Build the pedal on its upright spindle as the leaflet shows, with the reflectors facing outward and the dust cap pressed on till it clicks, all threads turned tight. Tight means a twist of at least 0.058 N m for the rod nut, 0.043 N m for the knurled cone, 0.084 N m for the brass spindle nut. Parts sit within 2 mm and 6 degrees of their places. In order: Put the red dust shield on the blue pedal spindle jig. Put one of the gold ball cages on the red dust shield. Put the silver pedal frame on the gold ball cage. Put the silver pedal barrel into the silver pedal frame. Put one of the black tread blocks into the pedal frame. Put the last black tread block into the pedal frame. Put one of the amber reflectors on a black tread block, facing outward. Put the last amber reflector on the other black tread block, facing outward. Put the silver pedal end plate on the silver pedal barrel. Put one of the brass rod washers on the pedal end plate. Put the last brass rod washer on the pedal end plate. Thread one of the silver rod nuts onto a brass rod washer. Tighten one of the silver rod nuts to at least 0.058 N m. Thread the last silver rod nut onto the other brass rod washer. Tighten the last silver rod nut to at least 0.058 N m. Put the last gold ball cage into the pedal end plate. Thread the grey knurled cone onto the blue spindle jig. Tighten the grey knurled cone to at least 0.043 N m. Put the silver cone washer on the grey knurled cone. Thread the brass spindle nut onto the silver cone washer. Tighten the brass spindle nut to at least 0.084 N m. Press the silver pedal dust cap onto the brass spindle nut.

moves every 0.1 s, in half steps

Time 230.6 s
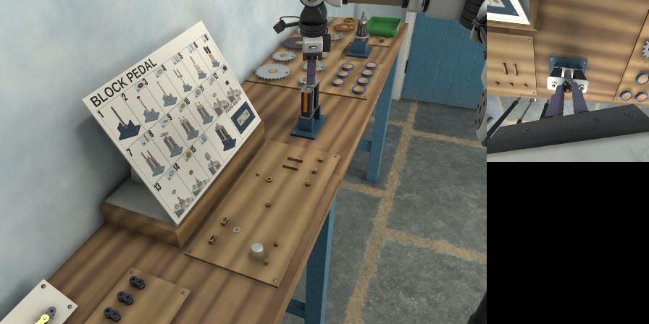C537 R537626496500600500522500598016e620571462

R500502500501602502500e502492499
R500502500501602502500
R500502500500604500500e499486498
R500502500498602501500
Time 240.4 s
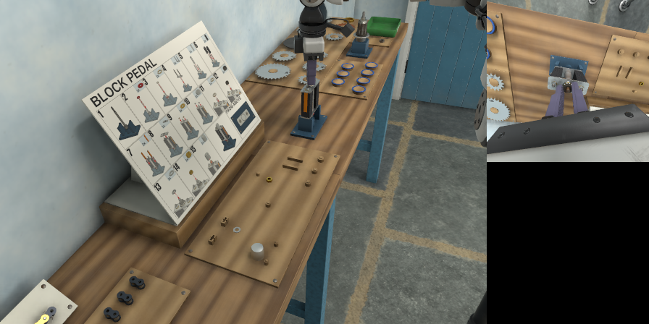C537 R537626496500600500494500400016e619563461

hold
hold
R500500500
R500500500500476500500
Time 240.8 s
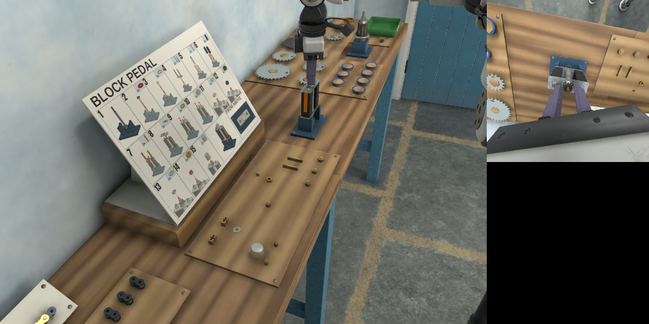C537 R536626496500600500496500400023e619563461

R500498500500434500500
R500498500500406500500e500510503
R500498500499398498500
R500496500500396497500
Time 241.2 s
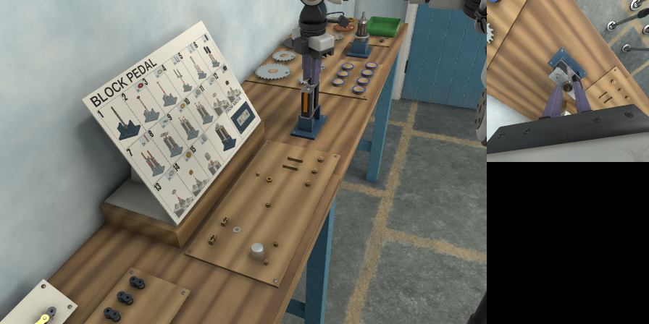C537 R536625497500600500561500421023e619565461

R500496500500396500500e501510502
R500498500500396500500
R500498500500398500500e503508500
R500500500499398498500
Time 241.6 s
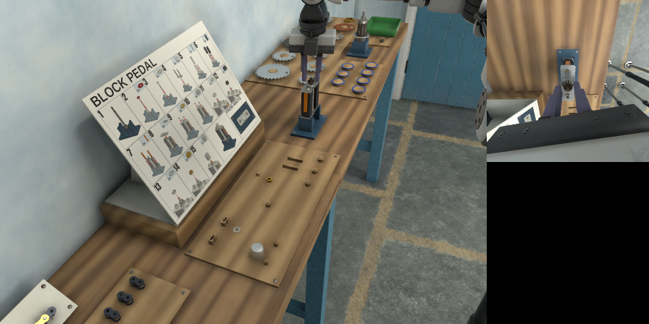C537 R536625497500600500599500486023e620568462

R500500500500396497500
R500500500500396500500e503508500
R500500500500396500500
R500500500500396500500
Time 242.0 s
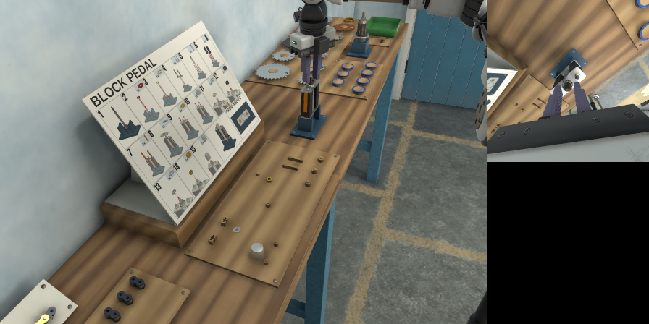C537 R537625497500600500579500561023e620570462

R500500500499396498500e498508501
R500500500500396497500
R500500500502396499500e498504501
R500500500500396500500
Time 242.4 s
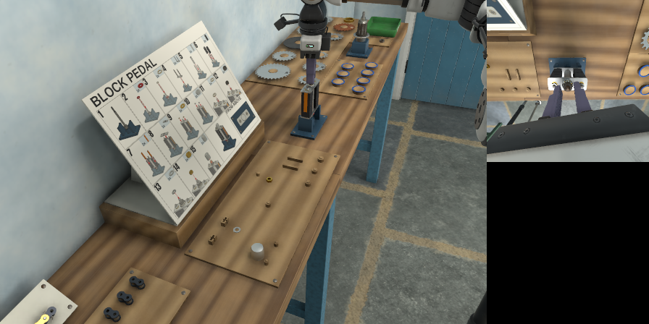C537 R536625497500600501513499599023e620572462

R500500500499398498500e500504500
R500500500499398498500
R500500500500396500500
R500500500500396500500e498506501
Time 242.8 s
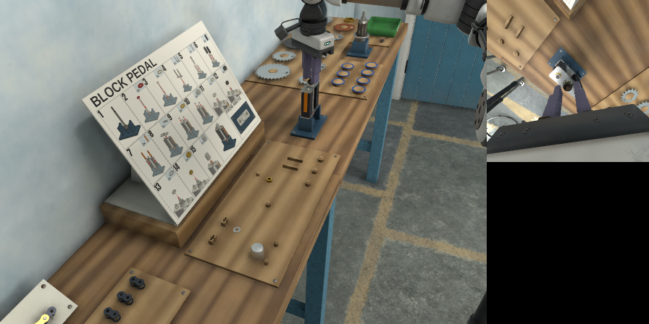C537 R537625497500600500439500579023e620574463

R500500500500396500500
R500502500500396500500e498506501
R500504500500396500500
R500504500500396500500e498506501
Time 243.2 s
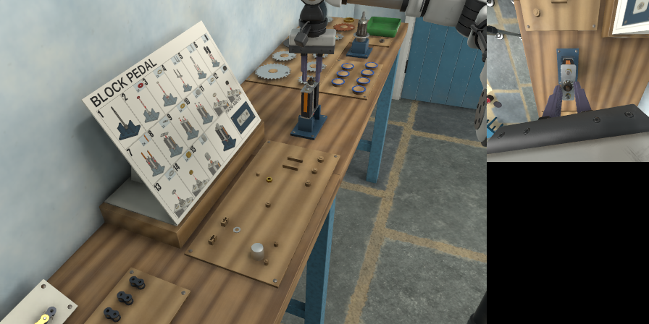C537 R537625497500600500401500513023e620576463

R500504500500396500500
R500504500502398499500e500502500
R500504500502398499500
R500502500500420500500
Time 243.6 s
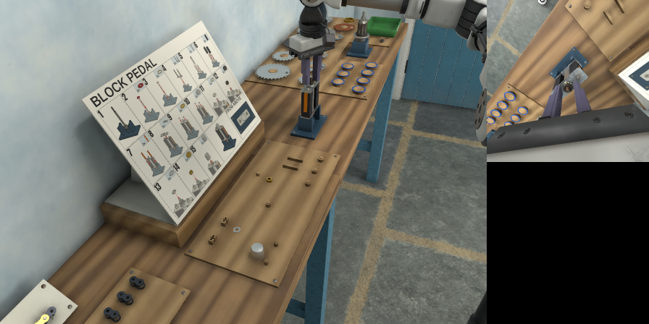C537 R536626497500600501419500441023e619577463

R500502500500460500500
Re500496500
hold
hold
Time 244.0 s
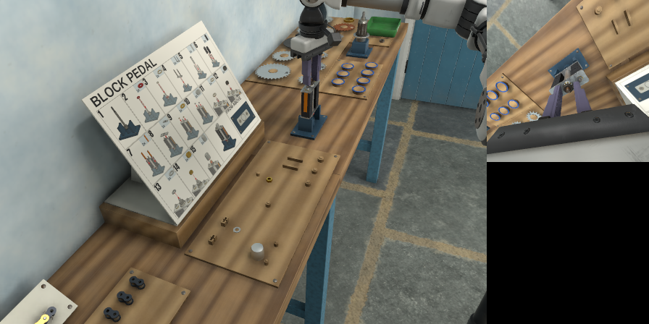C537 R537626497500600501425500433023e620577463

R500500500500502500496
hold
hold
R500500500500500500496
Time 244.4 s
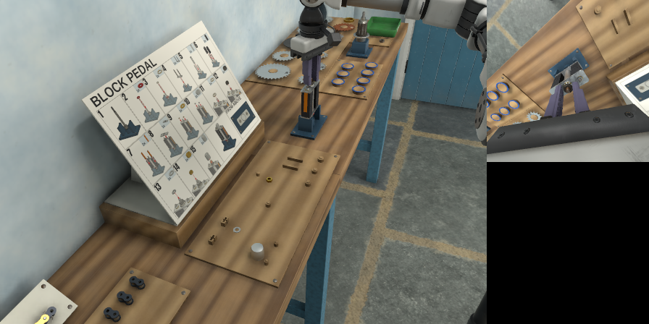C537 R536626497500600501425500434017e620577463

R500500500500500500496
R500500500500500500496
hold
R500500500500500500496
R500500500500522500500
R500500500500564500500e502494499
